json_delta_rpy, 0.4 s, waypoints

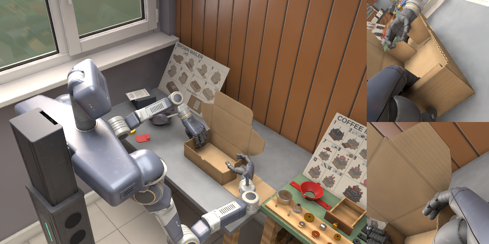R 582 -184 86, 15 98 -13, 99 -14 7, 49, tips 19 16 125, 23 80 125, 10 79 125, -10 41 64, -21 40 58. L 588 42 34, 8 -15 -99, 8 99 -14, 3, tips 15 -39 122, 21 -57 124, 4 -58 123, -12 -59 121, -27 -61 109. Base. Camera -393 -818 1175, 57 55 -61, 70 -72 1

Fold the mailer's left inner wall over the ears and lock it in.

{"right": {"position": {"x": 0.4, "y": 0.6, "z": -9.7}, "rotation": {"roll": 0.5, "pitch": 1.4, "yaw": 0.0}, "grip": 0.53, "thumb": {"thumb_x": -3.3, "thumb_y": -2.1, "thumb_z": -0.1}, "index": {"index_x": -0.1, "index_y": 0.3, "index_z": 0.0}, "middle": {"middle_x": -3.0, "middle_y": -0.2, "middle_z": 0.4}, "ring": {"ring_x": 0.0, "ring_y": 0.0, "ring_z": 0.1}, "little": {"little_x": -0.5, "little_y": 0.1, "little_z": -0.7}}, "left": {"position": {"x": 0.5, "y": -2.3, "z": 5.3}, "rotation": {"roll": -4.2, "pitch": 0.7, "yaw": -0.1}, "grip": 0.00, "thumb": {"thumb_x": 4.3, "thumb_y": -30.1, "thumb_z": -16.0}, "index": {"index_x": -0.9, "index_y": 15.7, "index_z": -6.9}, "middle": {"middle_x": 1.3, "middle_y": 9.6, "middle_z": -4.2}, "ring": {"ring_x": 0.3, "ring_y": 4.1, "ring_z": -1.2}, "little": {"little_x": 0.1, "little_y": 2.4, "little_z": -0.5}}, "base": {"forward": 0.0, "left": -0.2, "turn_left": 0.0}}
